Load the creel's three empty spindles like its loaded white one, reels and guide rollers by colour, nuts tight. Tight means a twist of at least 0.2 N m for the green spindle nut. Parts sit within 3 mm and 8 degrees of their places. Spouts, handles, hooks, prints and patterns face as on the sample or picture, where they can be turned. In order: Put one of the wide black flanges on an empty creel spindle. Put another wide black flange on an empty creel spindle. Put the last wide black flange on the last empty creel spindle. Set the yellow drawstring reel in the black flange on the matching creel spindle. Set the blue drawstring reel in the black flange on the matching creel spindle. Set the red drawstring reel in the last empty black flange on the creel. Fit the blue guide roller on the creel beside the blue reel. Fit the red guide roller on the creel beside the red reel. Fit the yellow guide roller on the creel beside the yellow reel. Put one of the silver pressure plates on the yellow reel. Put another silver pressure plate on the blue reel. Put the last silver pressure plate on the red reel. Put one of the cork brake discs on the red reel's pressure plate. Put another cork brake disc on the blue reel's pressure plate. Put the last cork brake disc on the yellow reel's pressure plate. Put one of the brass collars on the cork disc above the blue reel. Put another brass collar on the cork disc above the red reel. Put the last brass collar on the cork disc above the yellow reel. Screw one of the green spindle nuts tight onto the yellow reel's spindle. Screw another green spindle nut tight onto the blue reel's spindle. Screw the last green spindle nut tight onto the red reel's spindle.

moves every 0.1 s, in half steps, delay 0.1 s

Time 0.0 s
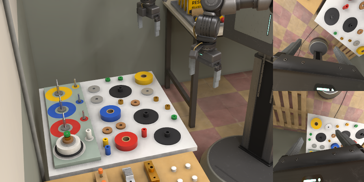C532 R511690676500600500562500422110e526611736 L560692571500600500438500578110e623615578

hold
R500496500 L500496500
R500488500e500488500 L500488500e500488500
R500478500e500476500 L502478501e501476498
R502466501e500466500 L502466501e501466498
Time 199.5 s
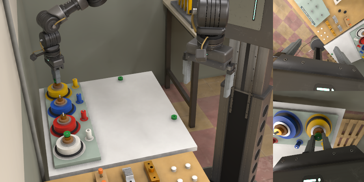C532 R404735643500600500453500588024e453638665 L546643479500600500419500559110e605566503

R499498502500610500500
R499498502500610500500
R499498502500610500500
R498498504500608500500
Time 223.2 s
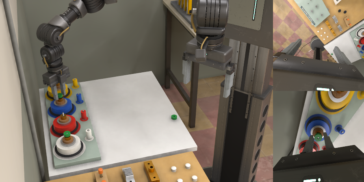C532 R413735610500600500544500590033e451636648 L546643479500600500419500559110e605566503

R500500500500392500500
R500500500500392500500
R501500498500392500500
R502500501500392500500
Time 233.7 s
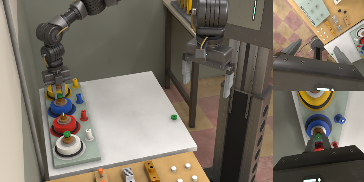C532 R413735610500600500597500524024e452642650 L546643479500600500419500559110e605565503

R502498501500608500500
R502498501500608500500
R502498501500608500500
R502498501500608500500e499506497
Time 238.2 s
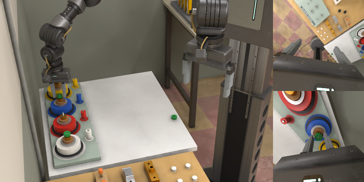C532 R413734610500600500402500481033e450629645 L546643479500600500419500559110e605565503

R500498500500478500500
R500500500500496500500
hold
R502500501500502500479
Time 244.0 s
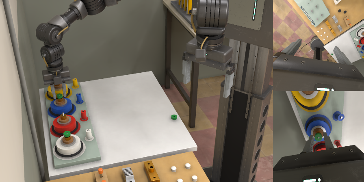C532 R413735610500600500588500548033e452638648 L546643479500600500419500559110e605566503

R500498500500392500500
R500500500500392500500
R502500501500392500500
R500500500500392500500
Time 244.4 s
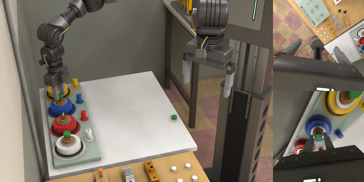C532 R413735610500600500525500597033e451635647 L546643479500600500419500559110e605566503

R500500500498392499500
R501500498498392499500
R502498501500392500500
R500498500500392500500
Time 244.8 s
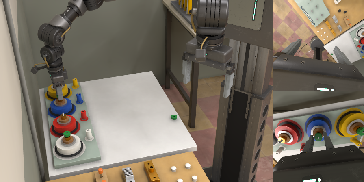C532 R413735610500600500448500585033e450633647 L546643479500600500419500559110e605566503

R500500500500390500500e498478490
R500500500500392500500
R500500500500394500500
R502500501498392499500
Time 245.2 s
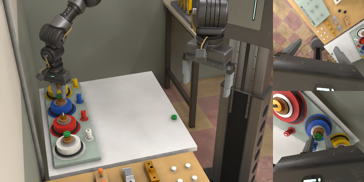C532 R413735610500600500402500521033e450629644 L546643479500600500419500559110e605566503

R500498500498398499500e498496499
R500500500500436500500
R500500500500478500500
hold
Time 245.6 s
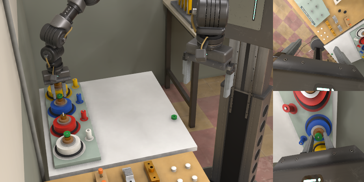C532 R413735610500600500407500464033e450628644 L546643480500600500419500559110e605566503

hold
R502500501500504500479
R502500501500512500500
R500500500500548500500
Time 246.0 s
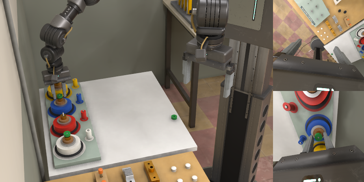C532 R413735610500600500406500465026e450628644 L546643479500600500419500559110e605566503

R502500501500588500500
R502500501500606500500
R502500501500608500500
R500500500500608500500
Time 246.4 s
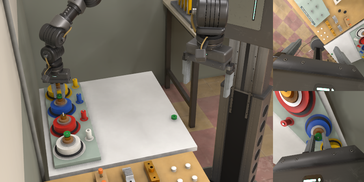C532 R413735610500600500404500527024e450632646 L546643479500600500419500559110e605566503

R500498500500608500500
R500498500500608500500
R500498500502608501500
R500498500502608501500
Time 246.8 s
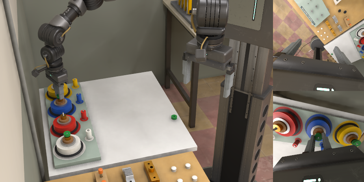C532 R413735610500600499445500583024e451634647 L546643479500600500419500559110e605566503

R500498500500608500500
R500498500500606500500e503508504
R500498500500608500500
R502498501500610500500
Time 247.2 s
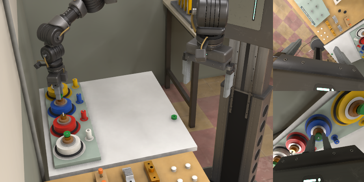C532 R413735610500600500531500595024e451638648 L546643479500600500419500559110e605566503

R502498501500610500500
R502498501501608498500
R502498501501604498500
R502498501502580501500
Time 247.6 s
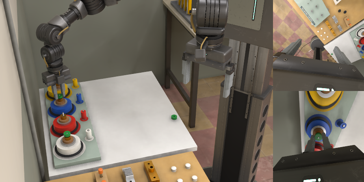C532 R413735610500600500585500552024e452640649 L546643479500600500419500559110e605566503

R502498501500492500500
hold
hold
hold
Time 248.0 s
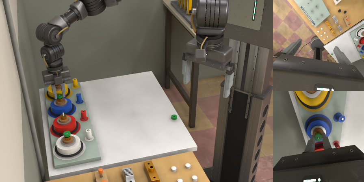C532 R413735610500600499593500537024e452641649 L546643479500600500419500559110e605566503

hold
R502498501500544500500
R502498501500582500500
R502498501500562500500
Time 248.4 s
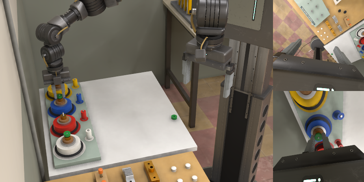C532 R413735610500600499600500509024e453642650 L546643479500600500419500559110e605566503

R502498501500526500500
hold
hold
R500498500500502500510
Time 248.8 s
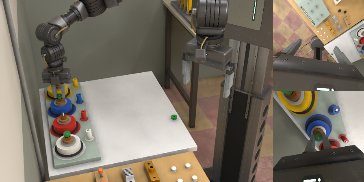C532 R413735610500600499600500498024e453642650 L546643479500600500419500559110e605566503

R500498500500500500509
hold
hold
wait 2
R503486499500496500507
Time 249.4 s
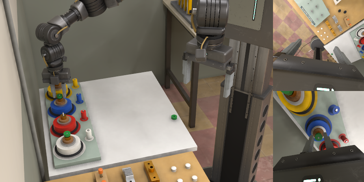C532 R413735610500600499600500498033e453642650 L546643480500600500419500559110e605566503

R503470499500488500500
R504450500500478500500
R512440499500468500500e493458523
R538448497500464500500e493456532
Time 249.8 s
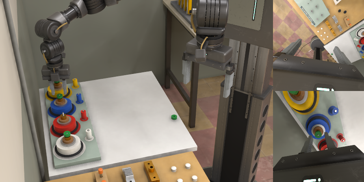C532 R413729610500600499600500507040e452639652 L546643479500600500419500559110e605566503

R565470495500464500500e495468536
R581492494501464498500e501482534
R585506492501464498500
R585514492500464500500
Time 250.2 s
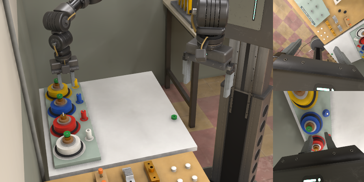C532 R425722609500600500594500534040e451632659 L546643479500600500419500559110e605566503

R582518493500466500500
R585520492501464498500
R583520491501464498500
R583520491501464498500
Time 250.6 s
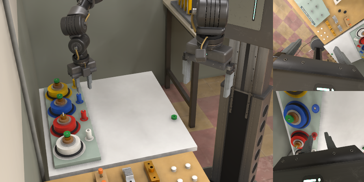C532 R446726607500600500580500561040e452634662 L546643480500600500419500559110e605566503

R583518491498464499500
R582518493498464499500
R582520493500464500500
R582520493501464498500e501518467
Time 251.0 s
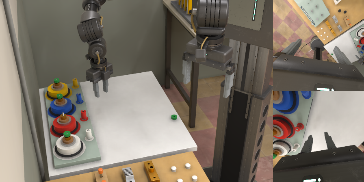C532 R461729605500600499563501578040e452637660 L546643479500600500419500559110e605566503

R583520491501464498500
R581518490500464500500
R583518491500464500500e502518447
R585518492500464500500e504518439
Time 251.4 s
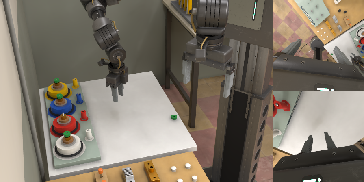C532 R482734603500600500537500593040e453643650 L546643479500600500419500559110e605566503

R583518491500464500500e508522432
R582520493501464498500e511520425
R581520492501464498500e516518416
R583518491500464500500e521522410
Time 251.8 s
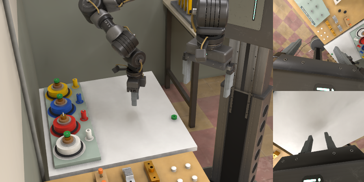C532 R500738601500600500510500599040e455648633 L546643480500600500419500559110e605566503

R583518491500466500500e531524404
R582518493500466500500e538520398
R582520493500464500500
R582522493500464500500e558536408
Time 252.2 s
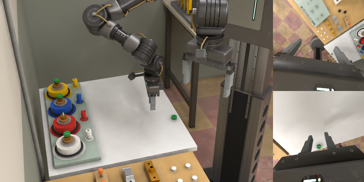C532 R517742599500600500483500599040e463653612 L546643479500600500419500559110e605565503

R581522492500464500500e563530407
R566522493500464500500e560522423
R552520495500466500500
R535518498500472500500
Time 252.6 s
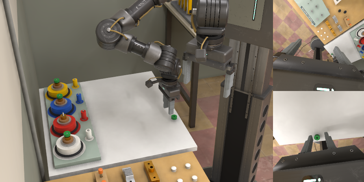C532 R533747597500600500457500590040e476659595 L546643479500600500419500559110e605565503

R518516500501480498500
R506508501501490498500
R500502500500496500500
hold
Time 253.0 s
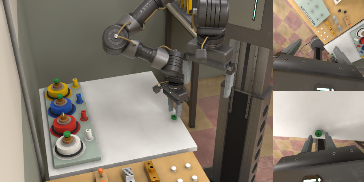C532 R537750597500600500446500584040e478661594 L546643480500600500419500559110e605565503

hold
R500514500
R500528500
R502530501
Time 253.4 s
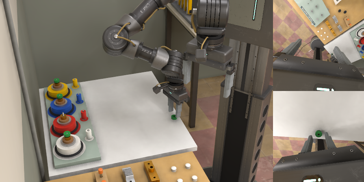C532 R537752597500600500446500584040e478663596 L547643479500600500419500559110e605565503

R500524500
R500514500
hold
R500500500
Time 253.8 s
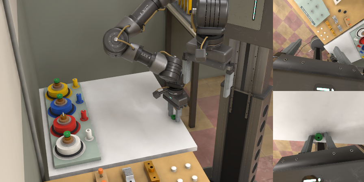C532 R537756597500600500446500584040e478666598 L546643480500600500419500559110e605565503

R500500500500500500472
hold
hold
hold
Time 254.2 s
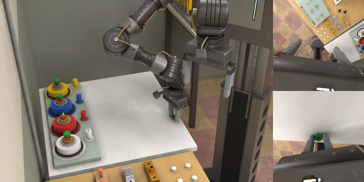C532 R537756597500600500446500584024e478666598 L546643479500600500419500559110e605565503

hold
hold
R496486500500496500500
R487472498500488500500
R470464494500478500500
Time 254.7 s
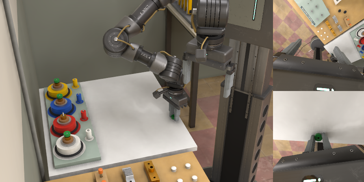C532 R536754597500600500444500583024e477663598 L546643479500600500419500559110e605565503

R448462492500468500500
R432466488500464500500
R423472488500464500500
R419478488500464500500
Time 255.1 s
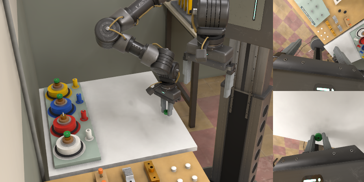C532 R526748595500600500428500570024e469655602 L547643479500600500419500559110e605565503

R417482487500464500500
R418482485500464500500e459450553
R418484485500464500500e467452548
R418484485500464500500
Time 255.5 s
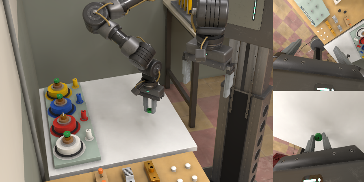C532 R508743592500600500412500548024e459644614 L546643480500600500419500559110e605565503

R418484485500464500500
R418484485500462500500
R418484485500462500500
R419484488500464500500
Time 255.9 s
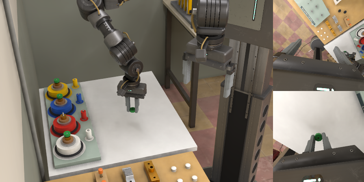C532 R488740589500600500402500519024e453634626 L546643479500600500419500559110e605566503

R418482485500464500500
R418482485500464500500
R418484485500464500500
R418484485499464502500e496472503
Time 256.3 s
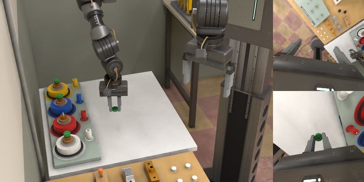C532 R470736586500600500400500492024e451629631 L546643479500600500419500559110e605566503

R417484487499462502500
R418484485500462500500
R417484487500464500500
R418484485500464500500
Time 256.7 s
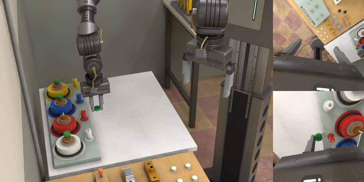C532 R452733583500600500406500465024e451624630 L546643480500600500419500559110e605565503

R418484485499464502500
R418486485499464502500e504500479
R421486484500464500500e506508471
R429492489502462501500
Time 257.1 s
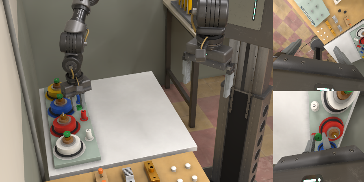C532 R434729579500600499419500441024e452623625 L546643479500600500419500559110e605565503

R444498492501464503500
R462504492499472502500
R479506496500480500500
R491504500500488500500
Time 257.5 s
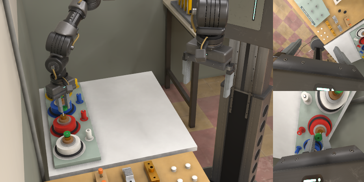C532 R423729578500600500434500425024e453624620 L546643479500600500419500559110e605565503

hold
hold
hold
R501500498
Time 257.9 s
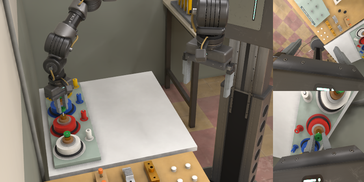C532 R422730578500600500438500422024e454625619 L546643480500600500419500559110e605566503

hold
hold
R502504501
R501508503
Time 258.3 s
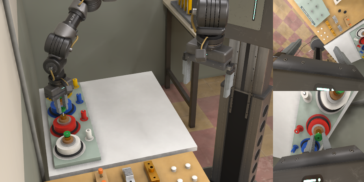C532 R422730577500600500438500422024e454625619 L546643479500600500419500559110e605566503

R500514500
R500520500
R500520500
R500516500
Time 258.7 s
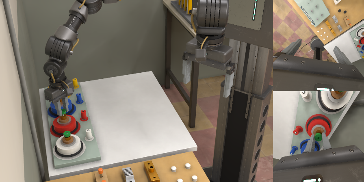C532 R422734578500600500438500422024e454628618 L546643479500600500419500559110e605566503

hold
R502504501
hold
hold
R503504499500544500500
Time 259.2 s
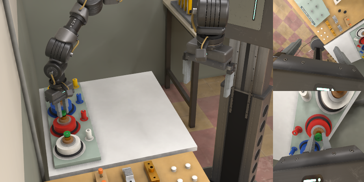C532 R422734578500600500438500422024e454628617 L546643480500600500419500559110e605565503

R503504499500590500500
R503504499500608500500
R503504499500610500500
R501504498500610500500
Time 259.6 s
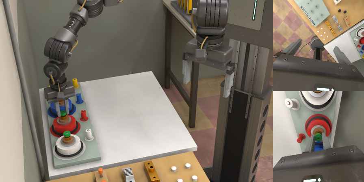C532 R422734578500600500404500473024e454632619 L546643480500600500419500559110e605566503

R501504498500610500500
R501504498500610500500
R501502498500610500500
R501502498500608500500
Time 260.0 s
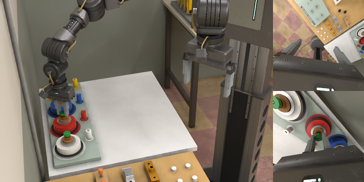C532 R422734578500600500414500551024e455637620 L546643480500600500419500559110e605566503

R501502498500610500500
R501502498500612500500
R501502498500610500500
R500502500500610500500
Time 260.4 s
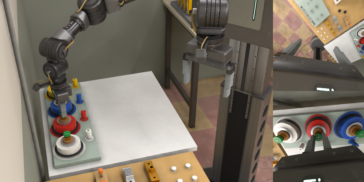C532 R422735578500600500478500598024e456641621 L546643480500600500419500559110e605566503

R500502500500610500500
R500502500500608500500
R500502500500608500500
R500502500502610501500
